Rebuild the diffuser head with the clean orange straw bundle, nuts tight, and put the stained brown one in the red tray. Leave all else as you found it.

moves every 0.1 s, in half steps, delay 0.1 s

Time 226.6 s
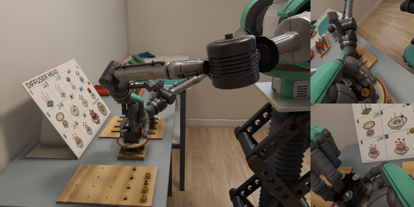C520 R478604460492550414400500509044t518507625i516588626m506544572r490541564l479539558e566568558 L481591449500600501447501415021t515471624i524435626m506435626r490460566l478461559e533527391

L500496503499604502500i500506500m500506500
L500496503497558500500t500497500i500502500m500501500
Lt500495498i500502499m500502499r500499499
Lt501489497i499504499m500503498r500500497l501499498
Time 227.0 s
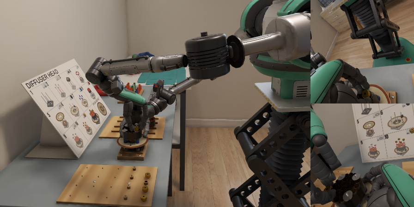C520 R478604460492550414400500509044t518507625i516587626m506544572r490541564l479539558e566568558 L482591450501600501410501457013t515469625i524441626m506441626r490460566l478461559e529528405

Lt501485495i499506498m500506497l501499497
L498500499499478502500r500500497e502492479
L497500497499432502500t501485495i499506498m500506498r500500497l501500498
L495500496499392502500t501486496r500500497l501500498
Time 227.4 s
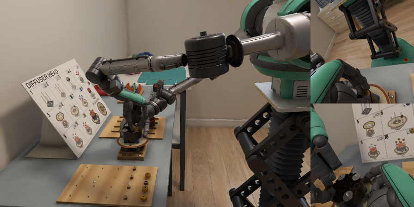C520 R478604460492550414400500509044t518506625i516587626m506544572r490541564l479539558e566568558 L481591450500600500414500449008t515466624i524443625m506443624r490460563l479460557e530527400

L495500496500376500500t501487496r500500497l500500498e546496377
L495498496502376501500r500500497l500500498
L497500497502380501500m499507497l500500498
L496498499502388501500t501489496r500499497l500499498e550466422
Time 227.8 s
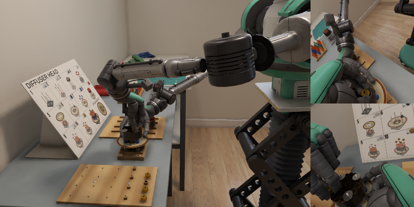C520 R478604460492550414400500509044t518507625i516588626m506544572r490541564l479539558e566568558 L481591449500600499472499404007t515464624i524442625m507442625r490460560l479460554e537526382

L496498499503404503500
L497498497502420501500
L497500497502428501500i498508497r500499499l500499499e513462482
Re499500502 L497500497500430500500
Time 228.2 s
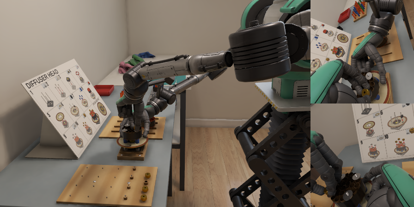C520 R478604460492550414400500509044t519507625i516588626m506544572r490541564l479539558e566568558 L481591449501600500546499411007t515465624i524442625m506443625r490459557l478459552e546517369

L498500499500432500500
L498500499500432500500m500504498r499499499l500499499
L498500499500430500500
L497500497500416500500
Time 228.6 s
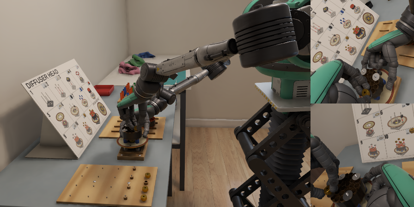C520 R478604460492550414400500509044t519507625i516588626m506544572r490541564l479539558e566568558 L481591449500600500578500438007t515465624i524442625m506444624r490458557l478458551e546514369

L496500499499404502500e472508534
L496500499497392500500
L496500499497382500500
L496500499499376502500e446516588
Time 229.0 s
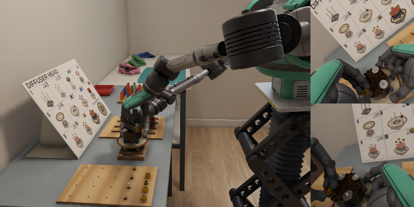C520 R478604460492550414400500509044t519507625i516588626m506544572r490541564l479539558e566568558 L481591449500600500600500498007t515466624i524443625m506444624r490458556l478458551e541516375

L497500500499374502500t502486496m500502499r500499500
L498500499498374499500e460524597
L498500499498374499500
L498500499498374499500i499504499e476520597
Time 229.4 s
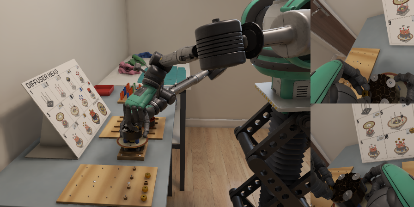C520 R478604460492550414400500509044t519507625i516588626m506544572r490541564l479539558e566568558 L481590449499600500556500583008t515467624i523444625m506444624r490457556l478458551e530522398

L501502498498374499500e480490595
L501500498500398500500e486472572
L498500499500438500500e495480540
L498500496501468498500e498490521
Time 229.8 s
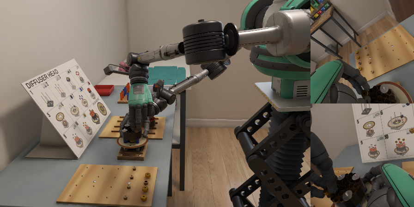C520 R478604460492549413400500509044t519507625i516588626m506544572r490541564l479539558e566568558 L481591450499600499482501598008t514466624i523444625m506443624r490457556l478458551e527520412

L498500496501476498500
L500500497501478498500e498492514
L500502500501478498500
L498500499501478498500
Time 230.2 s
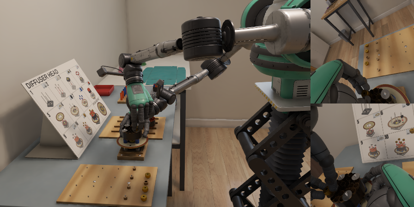C520 R478604460492549414400500509044t519507625i517588626m506544572r490541564l479539558e566568558 L481591449499600499466501594008t514466624i523444625m506443625r490457556l478458551e526519416

L498500499503478500500
L500500497503478500500
L500502500501478498500
L503504503503480497500e498472524
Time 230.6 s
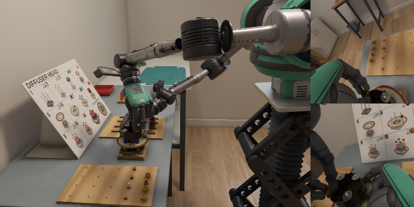C520 R478604460492549414400500509044t519507625i517588626m506544572r490541564l479539558e566568558 L481590449499600499453500588008t514466624i523444625m506443625r490457556l478458551e526520416

L500502500501482498500t502491498i499503499e501436540
L497498497502490501500t500497500i500501500m500501500e503440531
L497498497502510501500t500501500i500499500m500499500
L498500496503554500500i500498500m500498500
